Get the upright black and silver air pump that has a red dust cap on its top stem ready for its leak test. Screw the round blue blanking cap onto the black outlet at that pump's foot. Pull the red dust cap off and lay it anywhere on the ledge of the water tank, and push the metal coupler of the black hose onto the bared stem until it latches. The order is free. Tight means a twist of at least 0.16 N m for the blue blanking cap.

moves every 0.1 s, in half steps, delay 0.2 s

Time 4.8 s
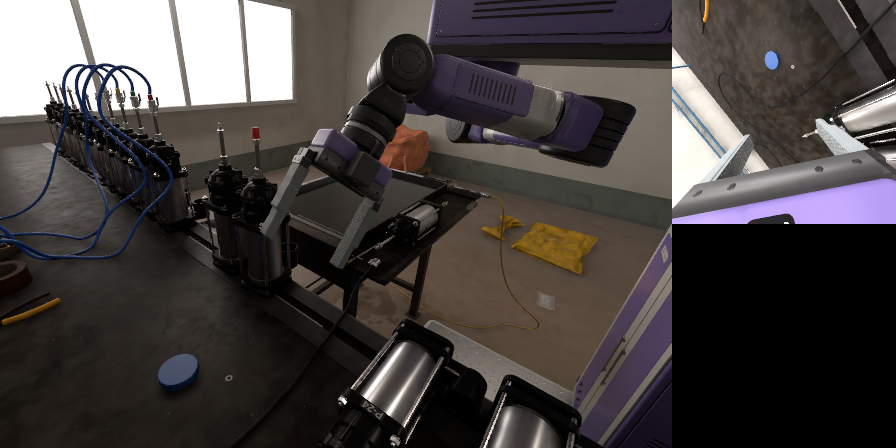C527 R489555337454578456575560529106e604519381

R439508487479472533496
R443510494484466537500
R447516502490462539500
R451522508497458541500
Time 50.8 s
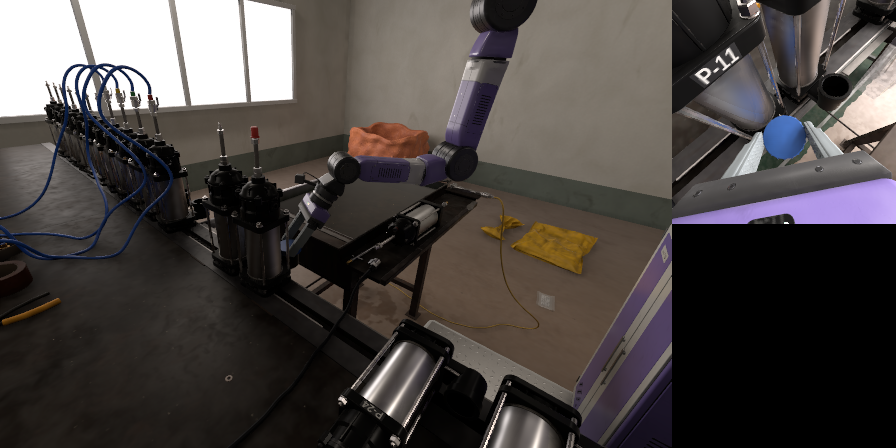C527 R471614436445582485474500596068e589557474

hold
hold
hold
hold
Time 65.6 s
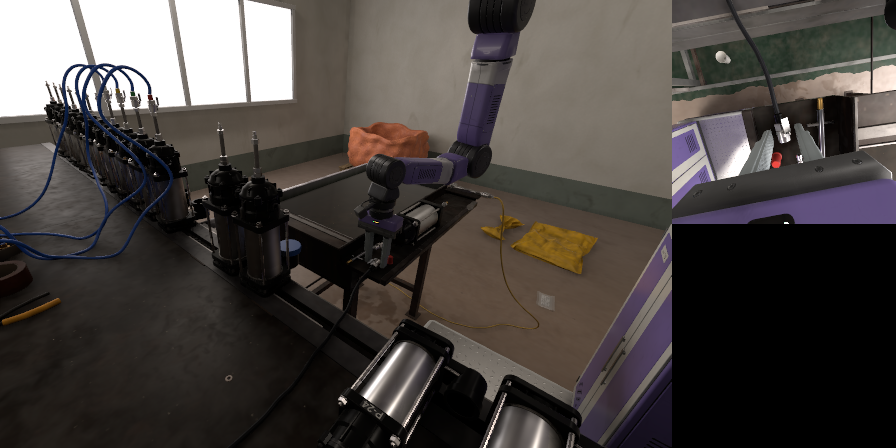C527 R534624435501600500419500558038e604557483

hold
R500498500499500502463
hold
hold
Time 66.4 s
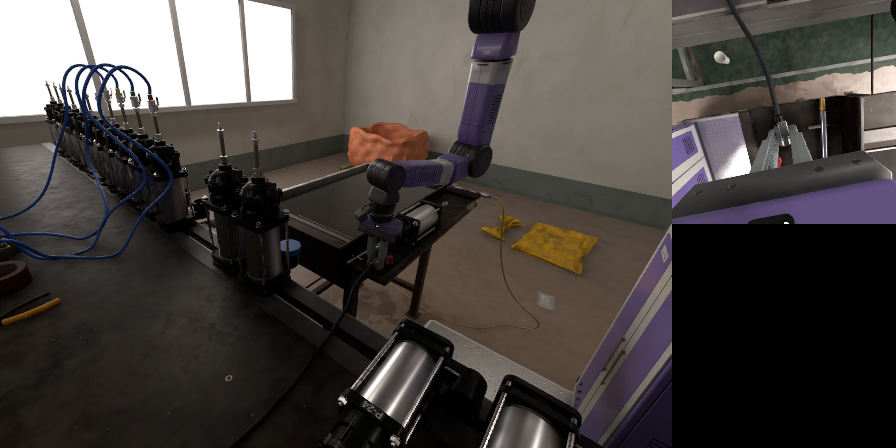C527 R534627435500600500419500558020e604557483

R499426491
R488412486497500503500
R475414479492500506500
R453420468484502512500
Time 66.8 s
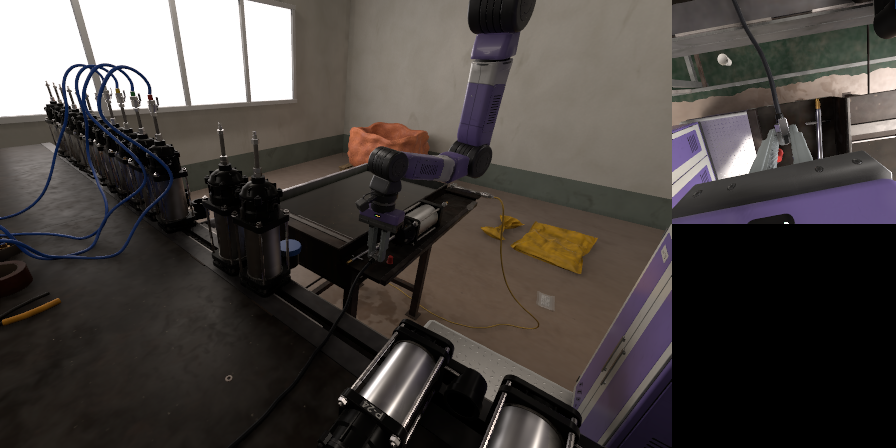C527 R532614433498600498419500558021e603557482

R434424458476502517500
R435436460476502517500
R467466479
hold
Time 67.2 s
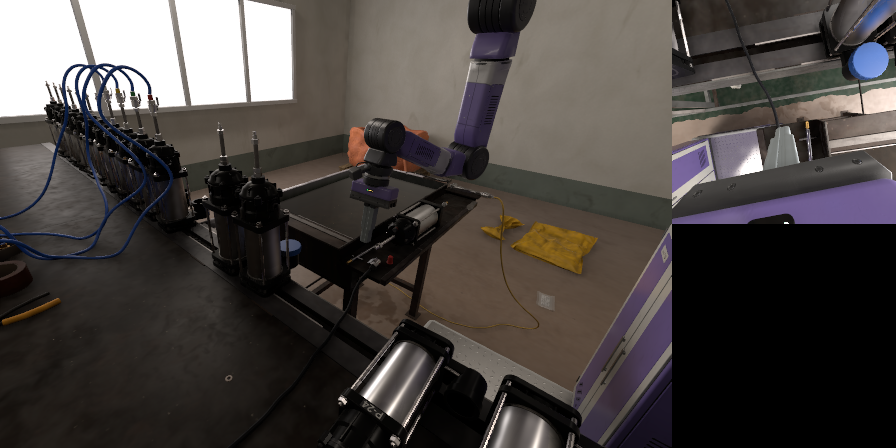C527 R520598425488598483419500559000e598558478

hold
R517520514506498496514
R534540526514496490527
R541548530516494488500
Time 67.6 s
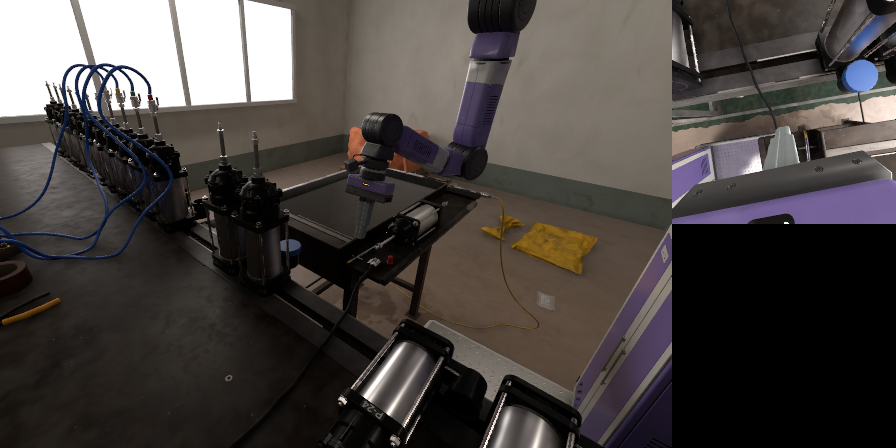C527 R520598425487598483419500559000e598558478

R541548530516494490524
R541548530516494490500
R536542526514496490500
R522526517511498493500
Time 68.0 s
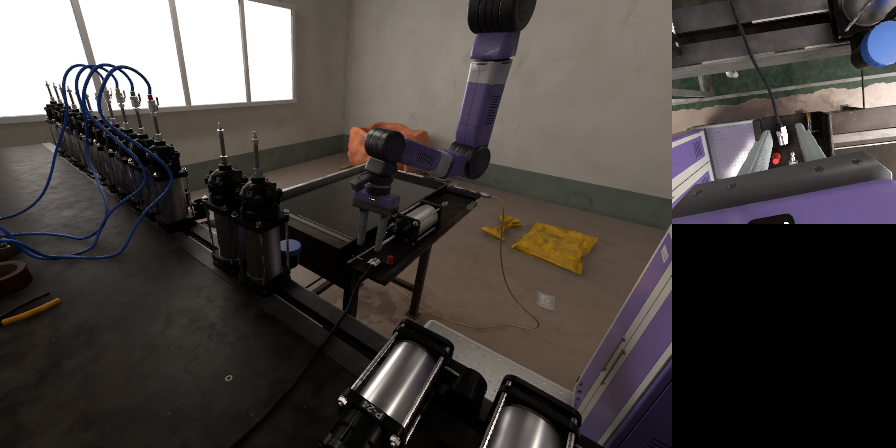C527 R528609431496600494417500556041e601557480

R510510507
hold
hold
hold
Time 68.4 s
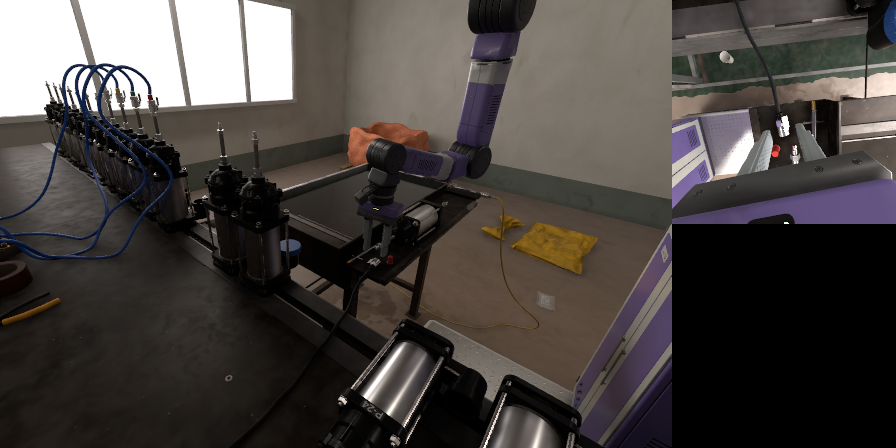C527 R532614434500600500416500554041e602557481

R507522504500506500497
R512544508500510500500
R508548507500508500500
R504540501
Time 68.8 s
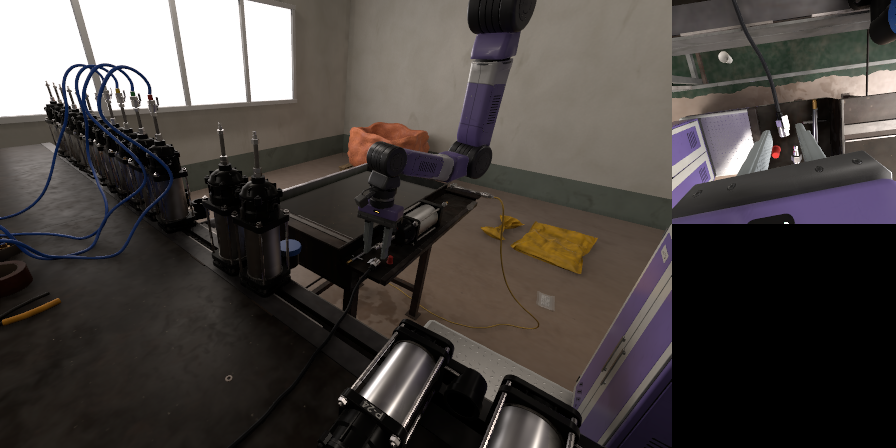C527 R533618435500600500418500557041e603557482

R502530501
R502520501
R500510500
hold
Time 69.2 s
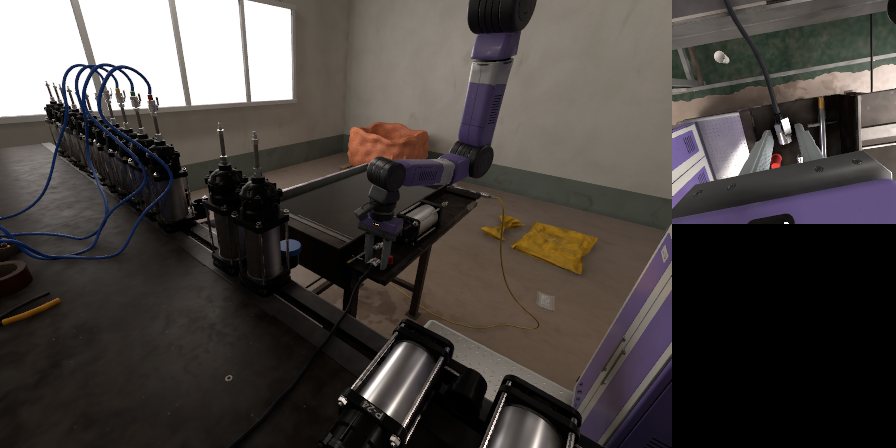C527 R534626435500600500419500559038e605557482

R500500500500500500462
hold
hold
hold
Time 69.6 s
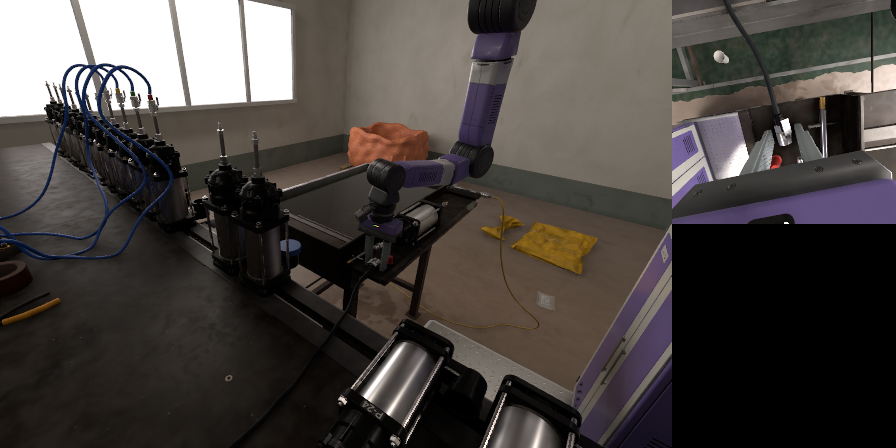C527 R534627435500600500419500558026e605557482

hold
hold
R501464496
R498426493497500501500
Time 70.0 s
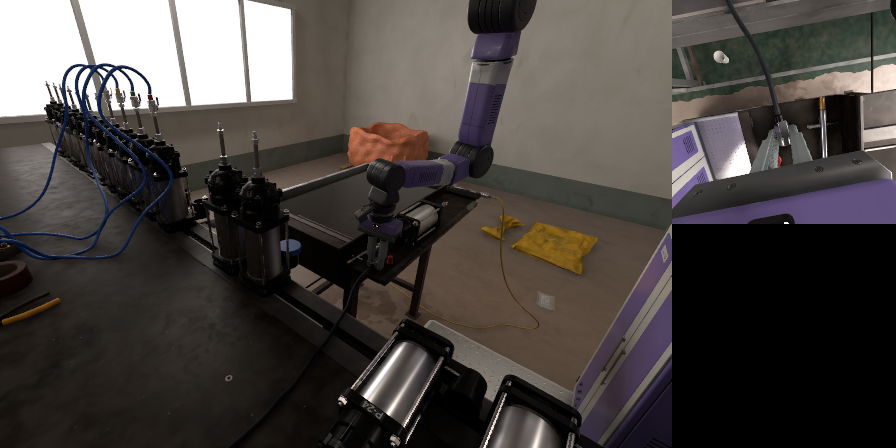C527 R534627435500600500419500559020e605557482

R488410486495502503500
R476414478492500506500
R452420466484500512500
R434424456476502517500
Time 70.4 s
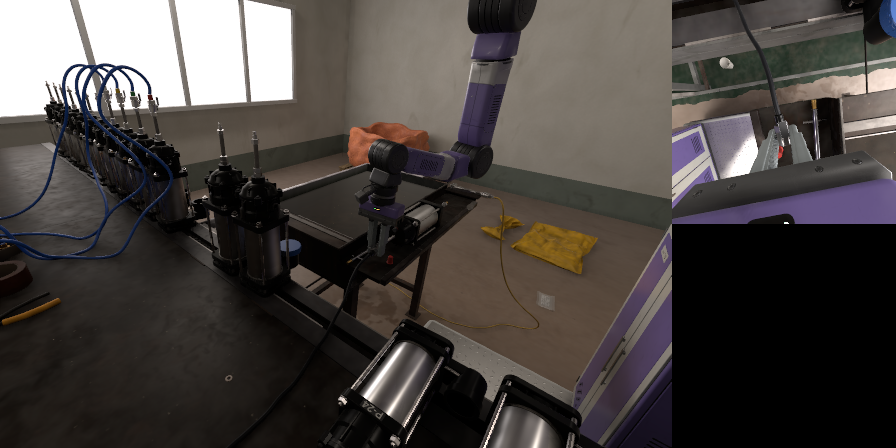C527 R532612433498600497419500559020e604557482

R424424450470502522500
R420422449467500525500
R419416453466502527500
R424410457466502527500
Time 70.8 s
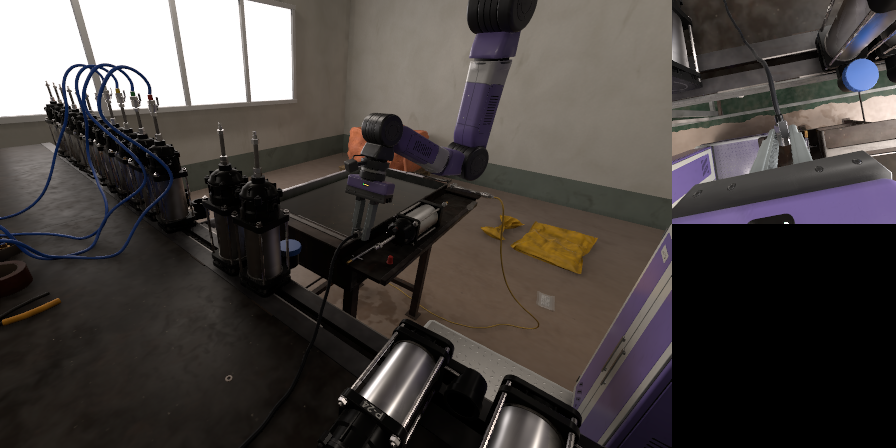C527 R517595423485597479420500560020e599558477

R429400460464502528500
R431392465461504531500
R432384470458504533500
R435380473458504533500
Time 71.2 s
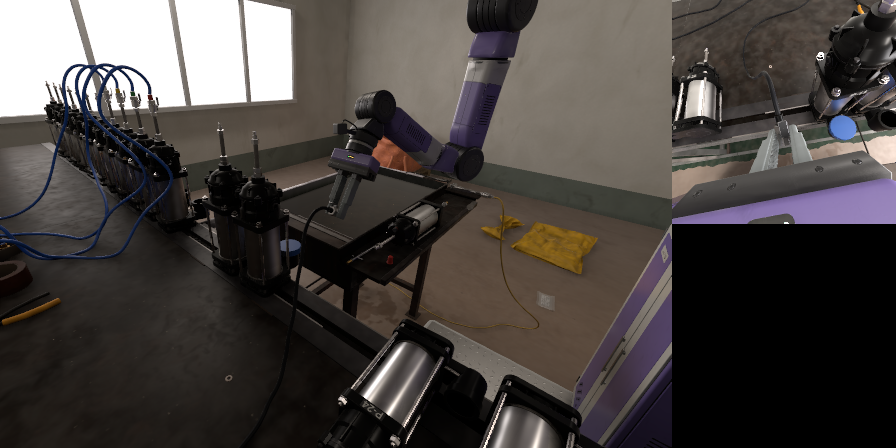C527 R500575414466583456421500561020e594557475

R437382480458504533500
R436386490457504535500
R435394500458502533500
R435402506461500531500
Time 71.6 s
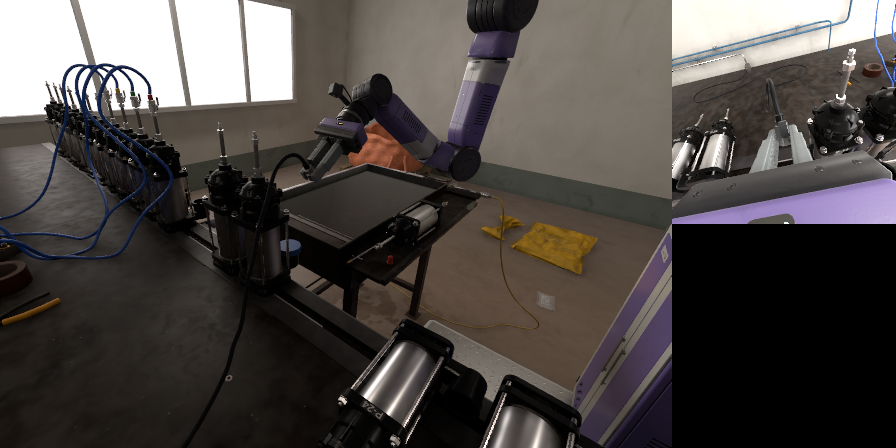C527 R486550408447555435422500563020e591557474

R435408513462500532500
R435416519465502531500
R438440522469502524500
R442468523477500518500
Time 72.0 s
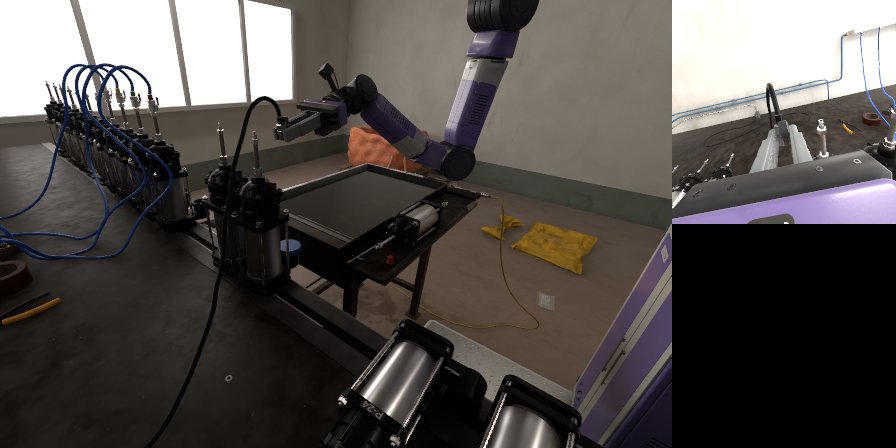C527 R471529410438521424423500563020e588557474

R452494520486500512500
R460510519491502508500e483496488
R477510512
R493504502
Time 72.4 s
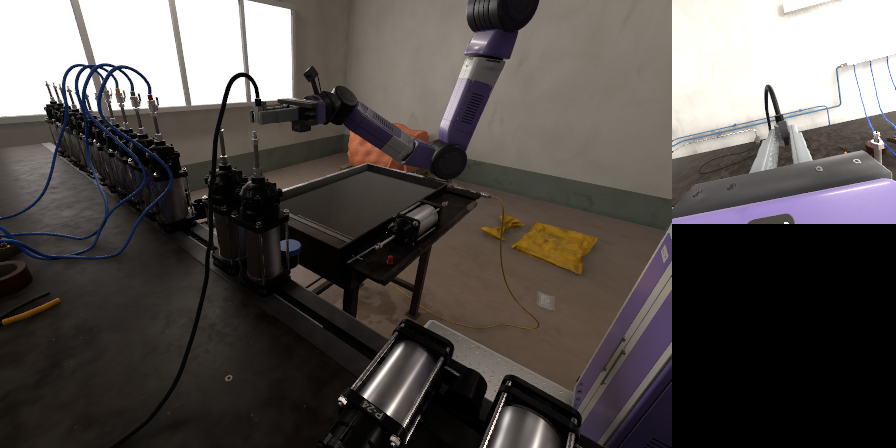C527 R458525416436501423423500564020e581556472

R499500504500500500500
R502498501
hold
hold
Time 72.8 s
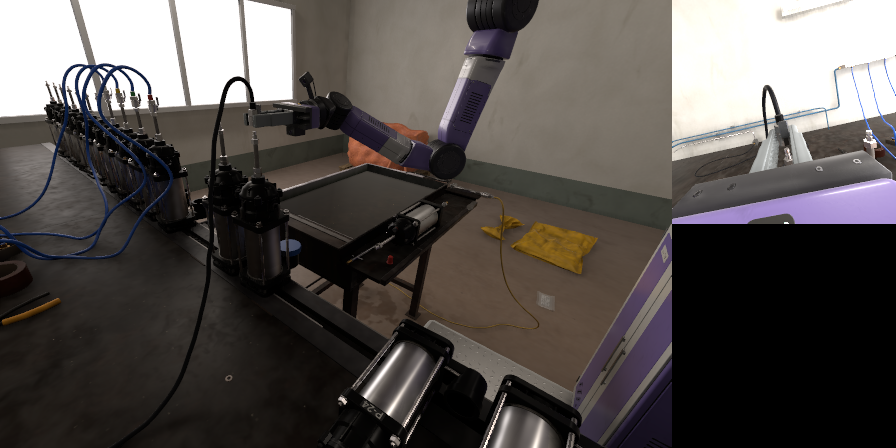C527 R457526416436500423423500564020e580556471

hold
hold
R504496501
hold
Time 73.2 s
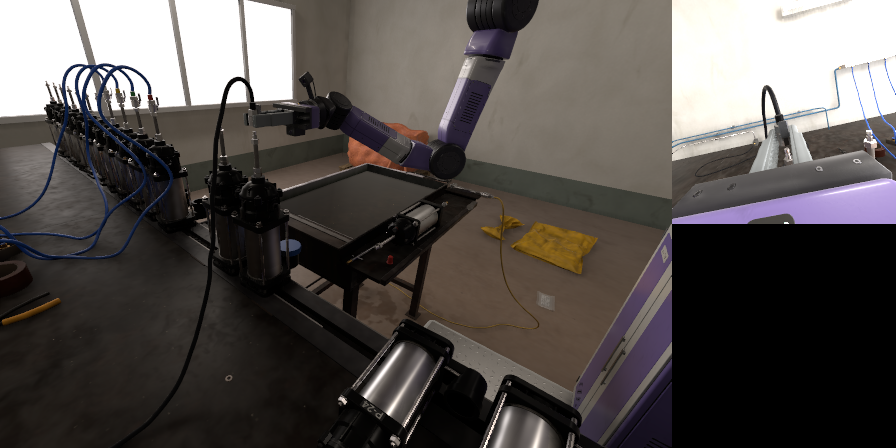C527 R457526416436500423423500564020e580556471

hold
hold
hold
hold
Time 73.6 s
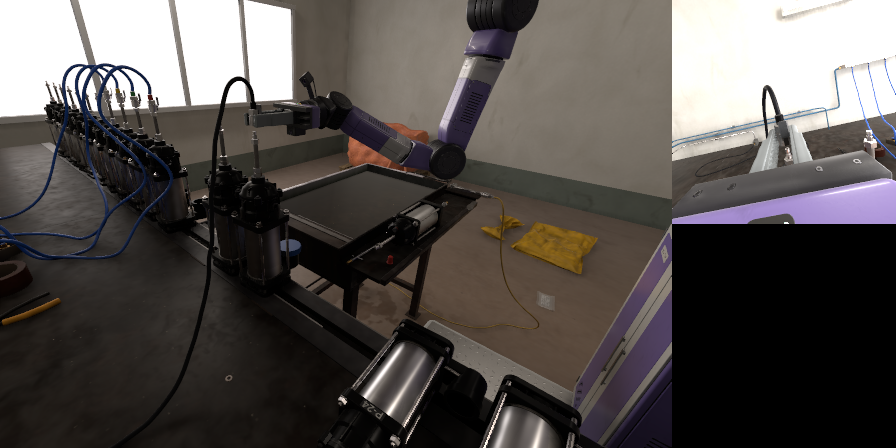C527 R457526416436500423423500564020e580556471

R503502499
R501508498
R501510498
R503508499
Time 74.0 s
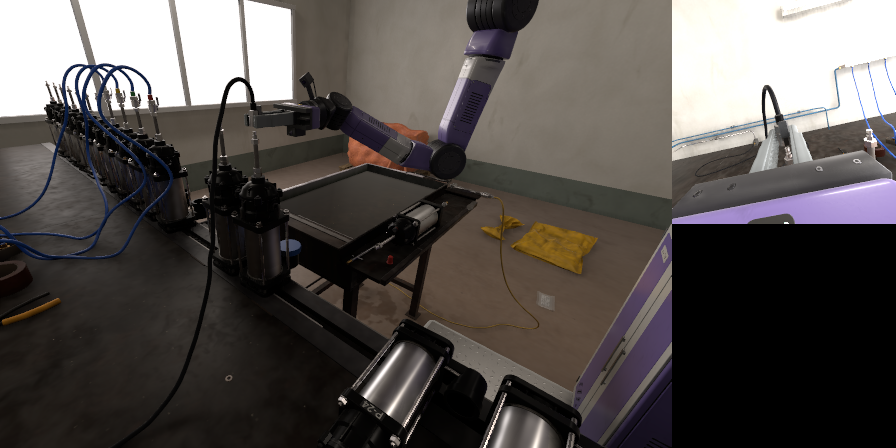C527 R457526416436500423423500564020e580556472

R502506501
R502504501
R502504501
R502504501
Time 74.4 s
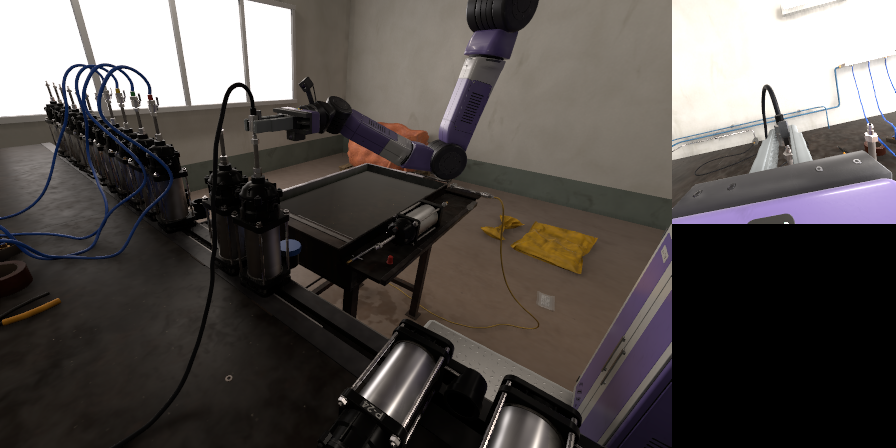C527 R457529416436500423423500564020e581556472

hold
hold
hold
R501500503
